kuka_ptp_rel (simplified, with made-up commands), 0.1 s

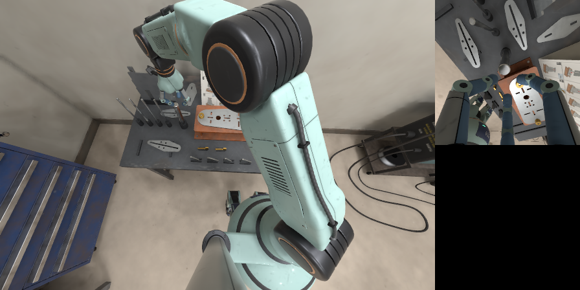R joints -43 37 74 -6 63 101, 427 404 992, 0 -1 -100, 57 -82 0, 38, tips 0 -27 147, 23 13 147, -23 14 146. Torso joints 276. Base. Camera 29 213 1500, 37 2 -93, 5 -100 0

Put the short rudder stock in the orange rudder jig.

PTP_REL {A1 -0.18, A2 0.59, A3 -0.50, A4 0.23, A5 -0.27, A6 -0.47}
GRIP(38.3)
